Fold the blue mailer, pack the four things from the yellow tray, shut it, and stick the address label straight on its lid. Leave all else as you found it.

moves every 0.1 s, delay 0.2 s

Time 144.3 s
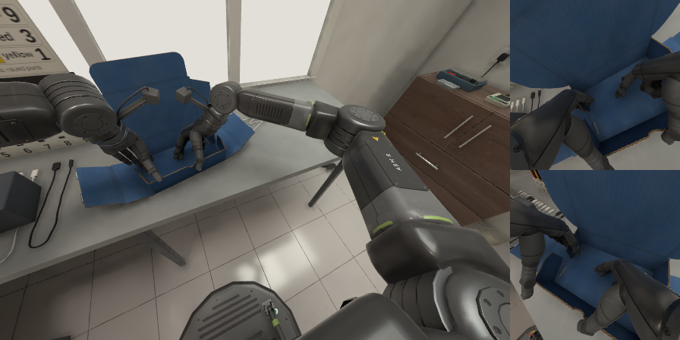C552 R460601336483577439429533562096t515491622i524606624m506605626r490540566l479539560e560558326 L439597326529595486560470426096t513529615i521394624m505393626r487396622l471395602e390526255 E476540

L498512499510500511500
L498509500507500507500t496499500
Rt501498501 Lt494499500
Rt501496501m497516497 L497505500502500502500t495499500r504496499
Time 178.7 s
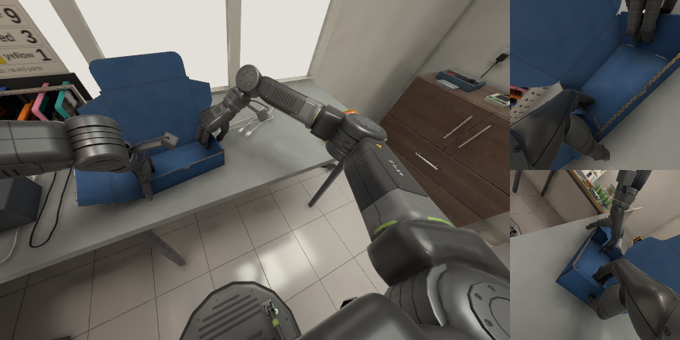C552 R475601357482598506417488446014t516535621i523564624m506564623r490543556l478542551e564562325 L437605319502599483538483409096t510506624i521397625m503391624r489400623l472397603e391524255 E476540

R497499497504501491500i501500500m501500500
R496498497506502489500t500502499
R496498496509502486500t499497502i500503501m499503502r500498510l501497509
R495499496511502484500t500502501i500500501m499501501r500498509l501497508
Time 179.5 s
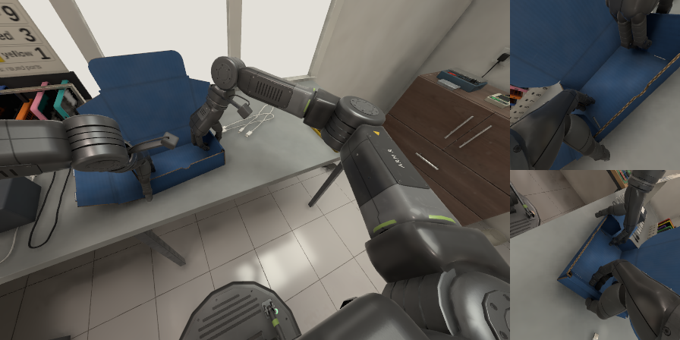C552 R475600355512597523416522450021t516530624i523566625m506566625r490541564l479539557e558553326 L437605318502599483538483409096t510506624i521397625m503391625r489400623l472397603e391523253 E476540

R498499498t500507498i500499500m500498499r500500497l500500498
R499499498501500499500t500505499i500501500m500499500l500500498
Rt500504499r500501498l500501499
Rt500504499m500500501r499501500l500501500
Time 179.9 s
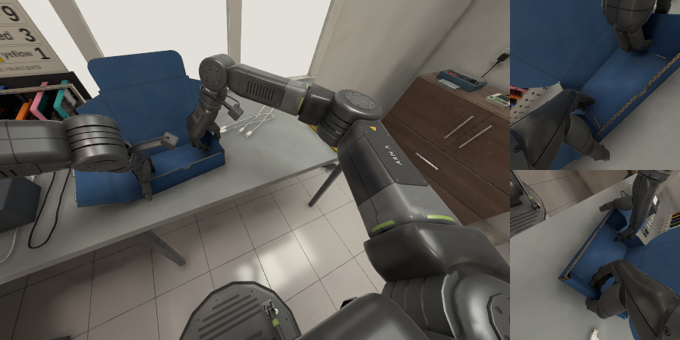C552 R474600355520594528418531453021t515529624i523565625m506565624r490541560l479540554e554550326 L437605318502599483538483409096t510506624i521397625m503391625r489400623l472397603e391523253 E476540

Rt501513496i500497499m500496499r499500502l500500502
Rt502527490i499490497m500490496r500500501l500500501
Rt504539482i498483495m499483493r500501499l500500499
Rt504539481i498484495m499482492r500501498
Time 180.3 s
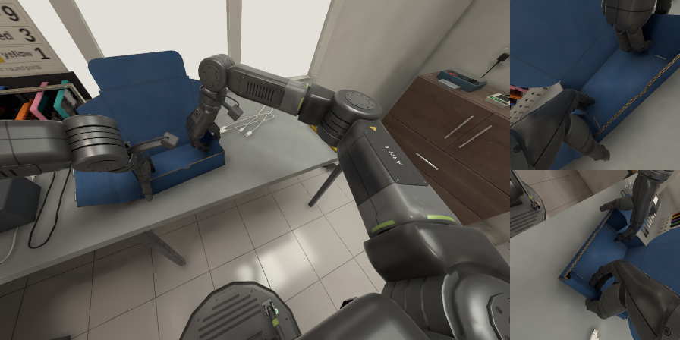C552 R474600355520594528418532453021t515529624i523565624m506565625r490541560l479540554e554550326 L437605318502599483538483409096t510506624i521397625m503391624r489400623l472397603e391523253 E476540

Ri498485495r500501497l500501498
Rl500501498 Lt499499500
R498499498499500501500r500501498 Lt498499500
R499499499497499504500e503501500
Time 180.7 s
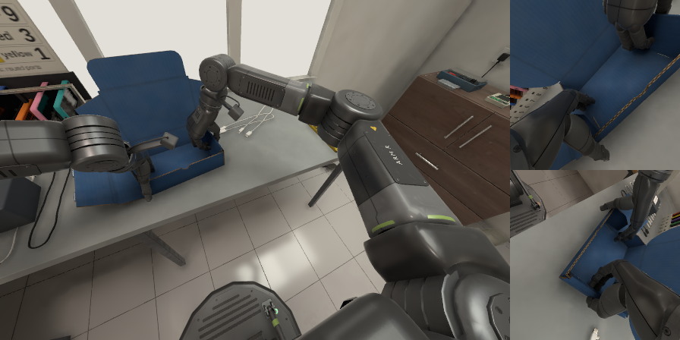C552 R475600355520594528418532453015t515533623i523562624m506563624r490542558l478541553e554550326 L437605318502599483538483409096t509506624i521397625m503391624r489400623l472397603e391523253 E476540

R500498500495499507500 Lt498498500
R501498500494498508500
R502497500494498509500
R502497500494498509500
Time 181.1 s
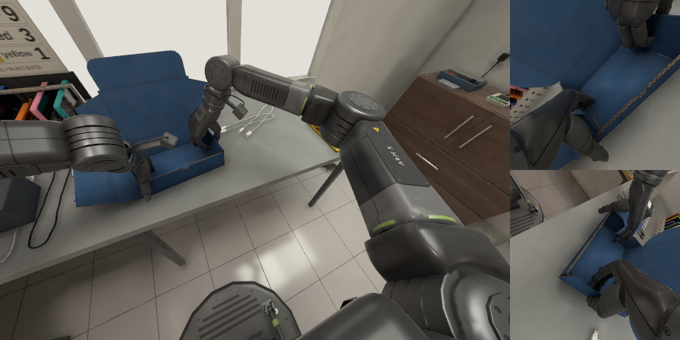C552 R475600355514596524416524451013t516534623i523561624m506562624r490543557l478542551e556551326 L437605318502599483539484409096t507506623i521397625m503391624r489400623l472397603e391523253 E476540

R502497500494499509500
R501497500494499509500
R501497500494498510500
R502498501493498510500t504532484i498484494m499484492
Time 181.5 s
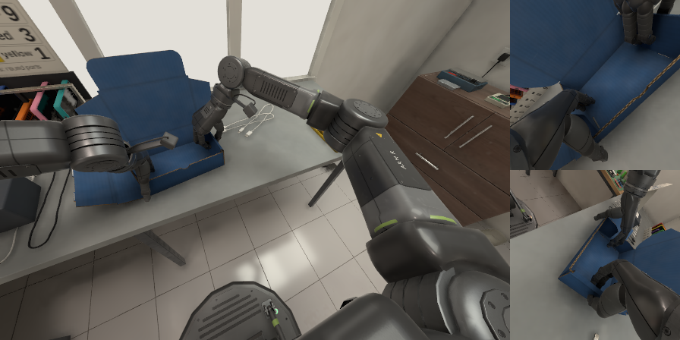C552 R476599355502599517415511448011t516536622i523562625m506562624r490543556l478542551e560554326 L437605318502599483539484409096t507505623i521397625m503391624r489400623l472397603e391523253 E476540

R502498501493498511500
R502498501493498511500
R502497501493498512500
R502497501492498511500t503529485i498483493
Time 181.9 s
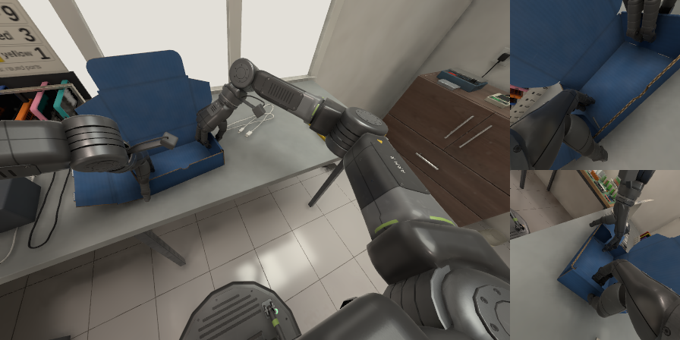C552 R476599356489599509416496446010t516538622i523563625m507562624r490543556l478542551e563559325 L437605318502599483539484409096t506505623i521397625m503391624r489400623l472397603e391523253 E476540

R502498500494499509500
R501498500496499506500
Rm498482491
hold
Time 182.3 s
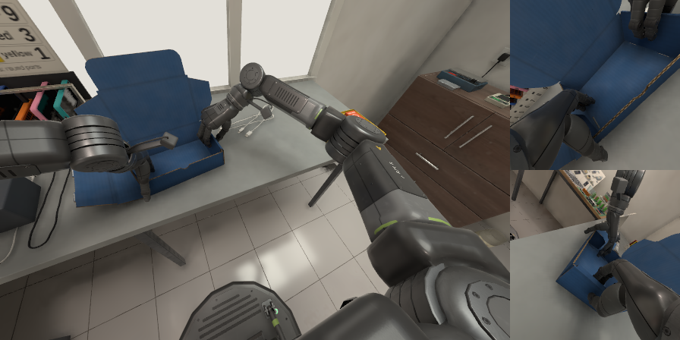C552 R476599356476597501419481445009t516539621i524563625m507563625r490543556l478542551e565563324 L437605318502599483539484409096t506505623i521397625m503391624r489400623l472397603e391523253 E476540

R500498498500500500500
hold
hold
R497499498504501495500t503521491i498486495m501486493e496490502
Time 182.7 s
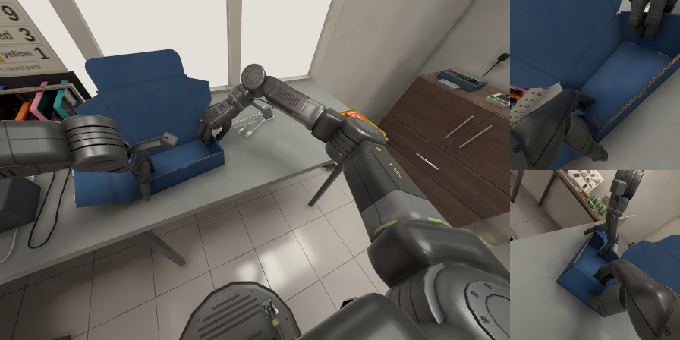C552 R476599356475597500419479445009t515539621i523563625m504563625r490543556l478542551e565564324 L437605318502599483539484409096t506505623i521397625m503391624r489400623l472397603e391523253 E476540

R495499497507502489500t501507498i499495499m501495498
R493499496510502485500t500499500i500501500m500501500
R493500495510502485500t500500499i500502500m499502500
R493500496510502485500
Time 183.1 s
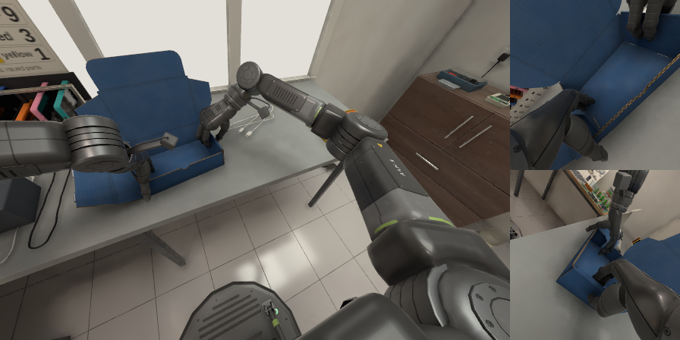C552 R476599356484599506417489445012t515536623i523563625m505563625r490543556l478542551e564561324 L437605318502599483539484409096t507505623i521397625m503391624r489400623l472397603e391524253 E476540

R495501496510503486500
R496501497510503486500
R496501496510502487500t500499501m502501500r500497510l501497508
R496501497508502488500t500503500i500498500m502499500r500497509
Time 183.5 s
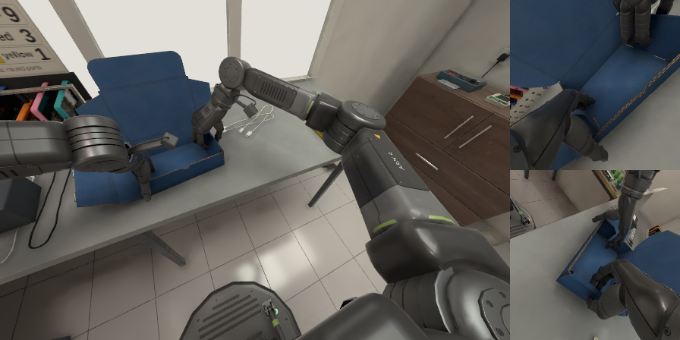C552 R474600355503598518415512448019t515532623i523566625m504565625r490543556l478542551e559555326 L437605318502599483539484409096t507505623i521397625m503391624r489400623l472397603e391524253 E476540

R497501497506501491500t501509498i500496499m502497499r500499504l501499504
Rt501515496i500495499m501495498r500500497l501501498
Rt501513497i500498500m500496499r500500497
Rt501511498i500499500m500498500r500500497l500500498
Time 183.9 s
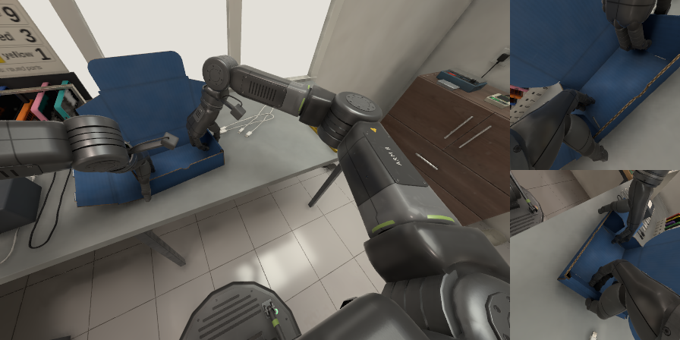C552 R474600355517595526417528451020t515529624i523564625m506564624r490540564l479539558e555551326 L437605318502599483539484409096t507505623i521397625m503391624r489400623l472397603e391524254 E476540

Rt500509498r500500497l500500498
Rt500506499i500500499m500499500l500500498
R499500499t501516495i499496499m500496498r500501498l500501498
Rt503529489i498490497m499490496
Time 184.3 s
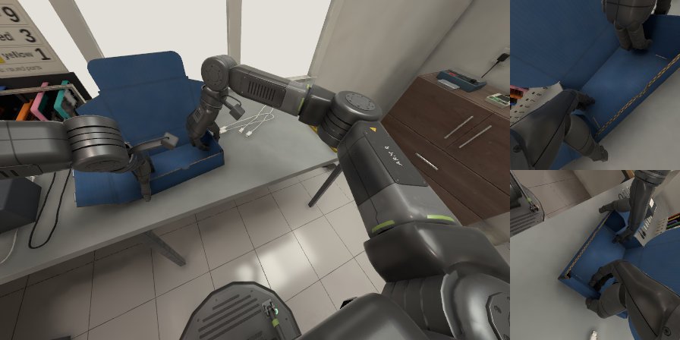C552 R474600355517595527417528452019t515530624i524564625m506563625r490540560l479540554e554551326 L437605318502599483539484409096t507505623i521397625m503391624r489400623l472397603e391524253 E476540

Rt505539480i498484494m499484492l500501499
Rm499485493r500501499l500501499
Rt505537481i498486495m500484493r500501498l500501498
R497499497500500500500m500486494
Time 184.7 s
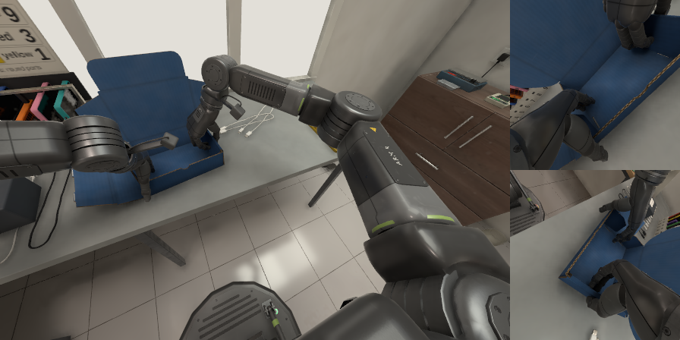C552 R474600355517595527417528452011t516534623i523560624m506560623r490541558l478541553e554551326 L437605318502599483539484409096t507505623i521397625m502391624r489400623l472397603e391524253 E476540

R497499497499500501500t504534482r499501499
R499499497497499504500t504535482r499501499
R500498498495499507500i499489496
R500498499495499508500e508505500
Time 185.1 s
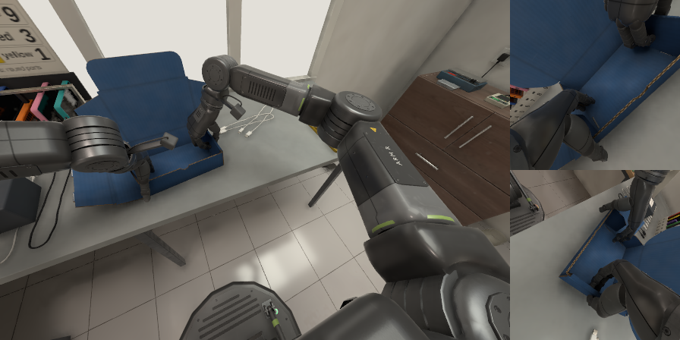C552 R474600355517595526417528452009t516535623i522558624m507559623r490542556l478542551e554551326 L437605318502599483539484409096t506505623i521397625m502391624r489400623l472397603e391524253 E476540

R500498499495498508500
R500498499494498509500
R501498499493498509500
R501497500493499510500
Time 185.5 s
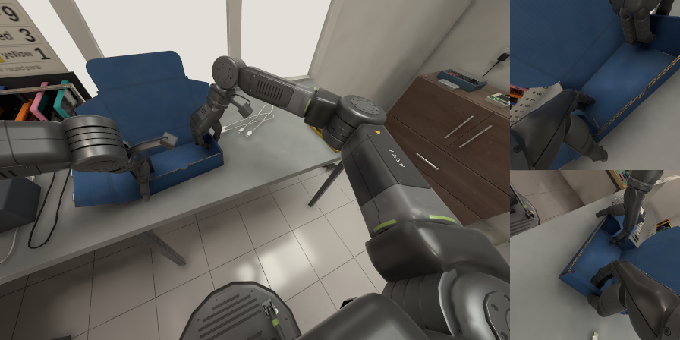C552 R475600355507598520416516449008t516537623i522559624m507559624r490543556l478542551e558553326 L437605318502599483539484409096t506505623i521397625m502391624r489400623l472397603e391523253 E476540

R501497500494498510500i499486494m498486492
R501497500494498511500
R502497500493498511500t504530483
R502498500492498511500
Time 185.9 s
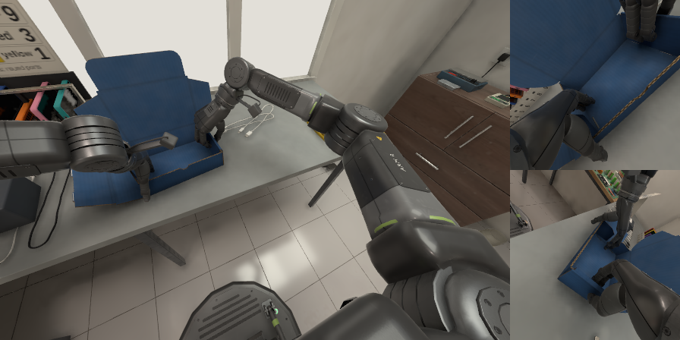C552 R475600356494599513416502446006t516539622i523560625m506560624r490543556l478542551e561557325 L437605318502599483539484409096t506505623i521397625m502391624r489400623l472397603e391523253 E476540

R502498501492498511500
R502498501492498512500t503528485m500485492
R502498500494499510500
R501497500
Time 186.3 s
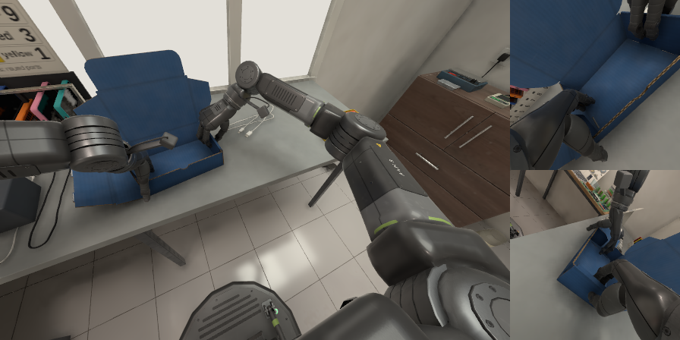C552 R476600356481598503418486445004t516541621i524560625m506560624r490543556l478542551e564561325 L437605318502599483539484409096t506505623i521397625m502391624r489400623l472397603e391523253 E476540

Rt503526486i497484493m498483490
hold
hold
R499501498500500500500t503525487
R499504497501500498500
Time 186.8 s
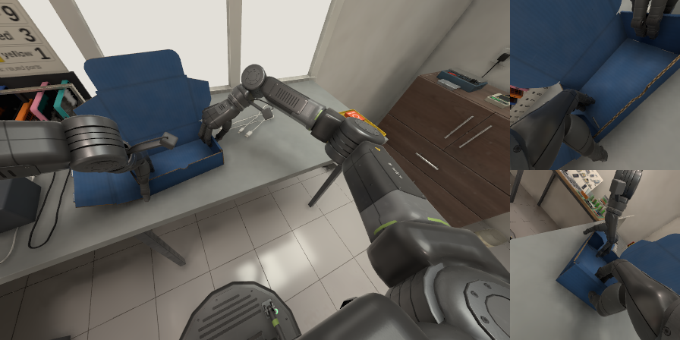C552 R476599356474597500419478445004t516542620i524561625m507561625r490543556l478542551e565564324 L437605318503599483539484409096t506505623i521397625m502391624r489400623l472397603e391523253 E476540

R498507497502500497500
R497507497502500497500
R497510497502500497500e497498501
R497513497502501496500
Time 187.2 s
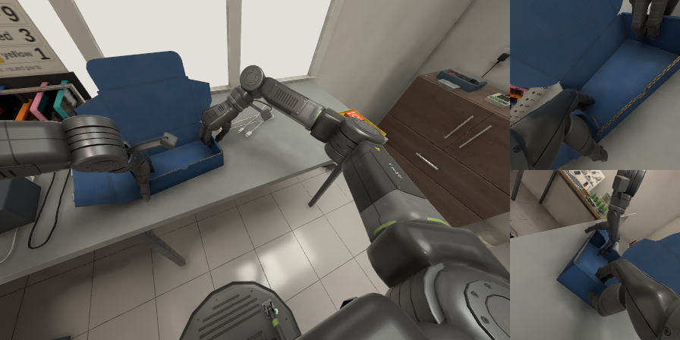C552 R476601356477597501419481445003t516542620i524560624m507560624r490543556l478542551e564564324 L437605318502599483539484409096t506505623i521397625m502391624r489400623l472397603e391524253 E476540

R497515497503501495500
R496517496502501495500t503526487m498486493 Lt499499500
R497517497501500496500 Lt498499499
R497517497 Lt497499499
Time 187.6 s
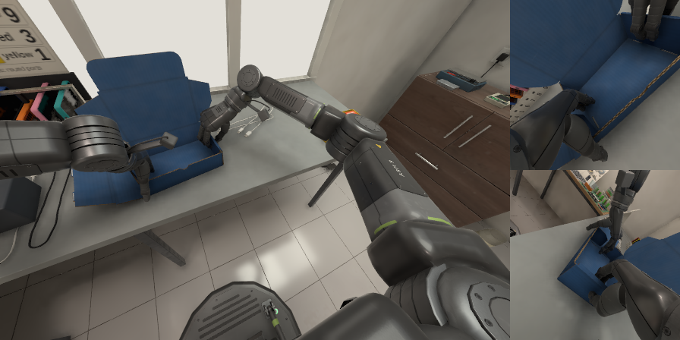C552 R475601357481598505417486445003t516542620i524559624m507559623r490543556l478542551e564562325 L436605319502599483539483409096t506505623i521397625m502390624r489400623l472397603e391524254 E476540

hold
Lt498499500
hold
Rt502514494i499493497m500493497
R497518498t500501500i500500501m500500501 Lt499500500
R497520498499499499500t500499500i500501500m500501500 Lt498499499
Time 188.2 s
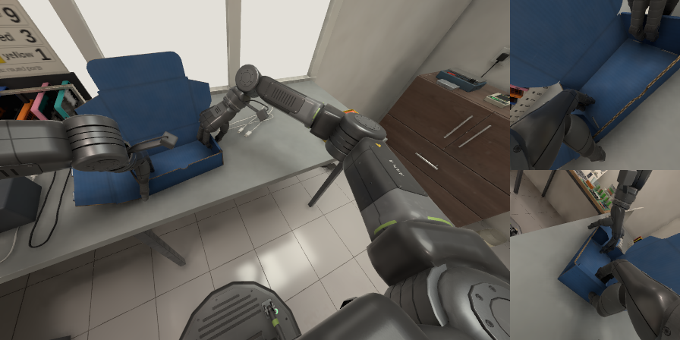C552 R475601357482598506417488445003t515541621i523559624m505559623r490543556l478542551e563562325 L436605319502599483539483410095t503504622i521397625m502391624r488400623l472397603e390524254 E476540

R499518498t500501499i500502500m500502500
R500518499t500502499i500502500m500502500 Lt497498499
R501518499498500498500i500502500m500502500 Lr503500500
Rm500502500r500499502 Lt498498500
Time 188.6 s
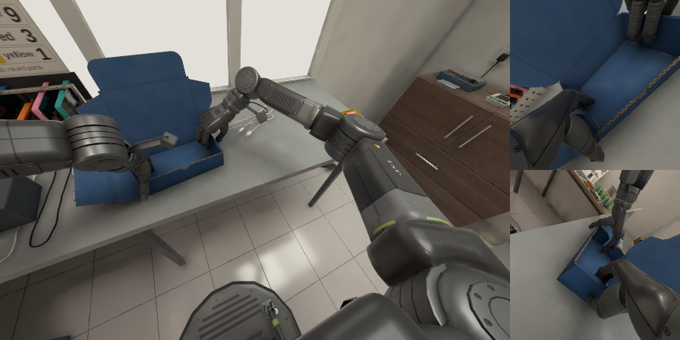C552 R475602357481598506418487445011t515535622i524561624m505561623r490543554l478542551e563563325 L437605319502599483539483409096t501504621i521397625m502390624r489400623l472397603e391524254 E476540

Rt500504499
Rt500505498r500499503
Rt500506498
Rt500507497m500499500
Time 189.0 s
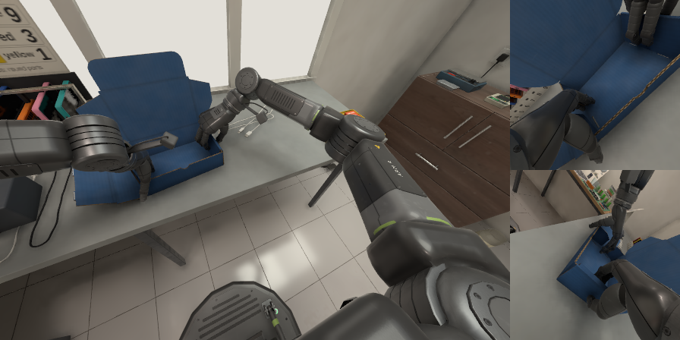C552 R475602357480598507418487445015t515534622i524563624m505563623r490543553l478542551e564563325 L437605319502599483539483409096t498505621i521397625m502390624r489399623l472397603e391524254 E476540

R501516499498500497500t499495502i500504501m501502502r500498514l501497509
R501511499500501494500t500500501i499500500m501501501r500498512l501497508
R500505498502501490500t501508499i499496499m500497499r500499508l501499505
R499500498504502488500t502516495i499491498m500493497r500501501l501501498
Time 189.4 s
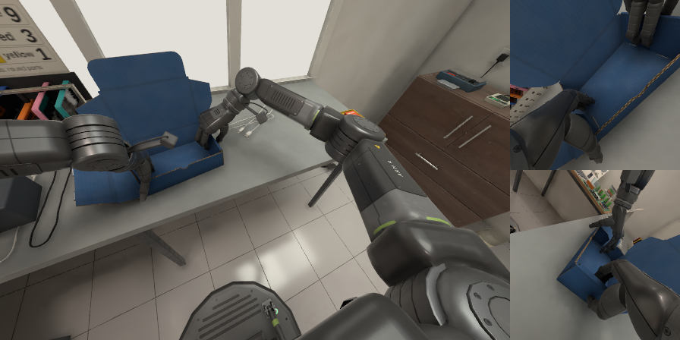C552 R474602356480598507418487445018t515532622i524565625m506564625r490541557l478539555e564563325 L437605319503598483539483409096t498505621i521397625m502390624r489399623l472397603e391524254 E476540

R498495497505502487500t501512497i499493499m500494498r500501499
R497494496507502487500t501509497r500501498
R496494495508502487500t500505499i500499500m500500501r500501498l500501498
R496496495509502486500t500502499i501501500m500502501l500501498
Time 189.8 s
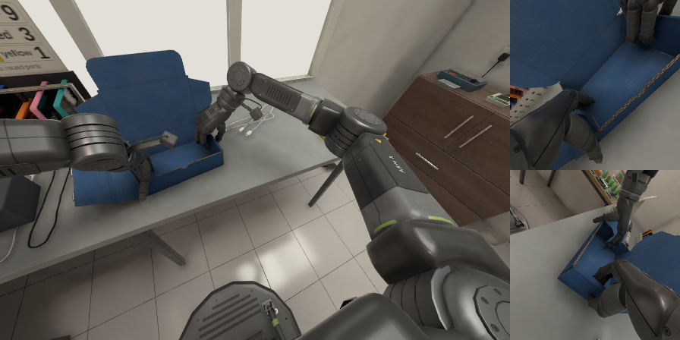C552 R475601356495599513415502447010t515536623i523561624m506560623r490541559l479540555e562559325 L437605318502599483539483409096t498505620i521397625m502391624r489401623l472397603e391523253 E476540

R496498496509502486500t500501500i501503501m500503502r500501499l500501498
R496499496508502487500t500501500m500503501r500500501
R496499497507502489500t500501500r500500502l501500500e484486500
R498499497505501493500t500501499i500501500r500499503l501499502
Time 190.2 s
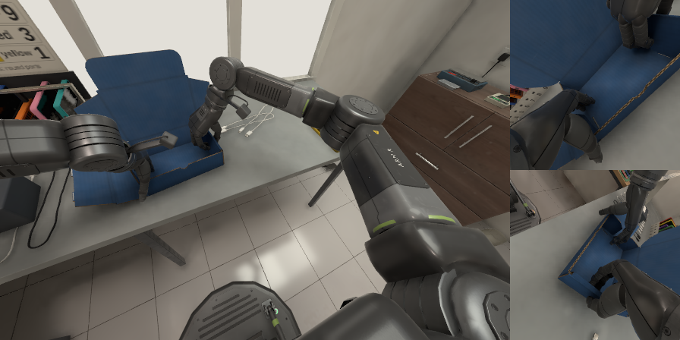C552 R474600355512596524416523450016t515532624i524563625m506563625r490542557l478541553e557553326 L437605318503599483539483409096t498504621i521397625m502391624r489400623l472397603e391523253 E476540

Rt500502499r500499503
Rt500502499r500499503l500499503
Rt500502500r500499503
Rt500503500i500501500
